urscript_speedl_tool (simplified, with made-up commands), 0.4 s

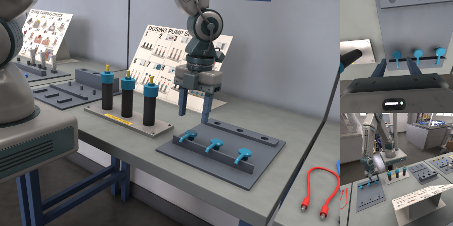R 82 256 670, -1 100 0, 82 0 -58, 57. Base. Camera 339, 3 36 93, 100 -8 0

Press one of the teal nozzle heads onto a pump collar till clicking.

speedl(in_tool([-0.001, 0.006, 0.027, 0.00, 0.00, 0.00]), a=5)
rq_move(122)
set_base([0.000, 0.000, 0.000])
